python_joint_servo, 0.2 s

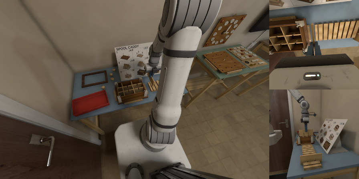R joints 17 19 123 -1 38 -17, 462 -126 162, -1 -1 -100, 0 -100 1, 4. Torso joints 538. Base. Camera -7 132 738, 54 -15 -83, -26 -97 0
arm.servo_j([0.301, 0.330, 2.152, -0.011, 0.664, -0.291])
arm.gripper.move(0.004)
torso.move(0.538)
base.move(0.000, 0.000, 0.000)

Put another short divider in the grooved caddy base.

arm.servo_j([0.176, 0.287, 2.186, -0.004, 0.674, -0.178])
arm.gripper.move(0.000)
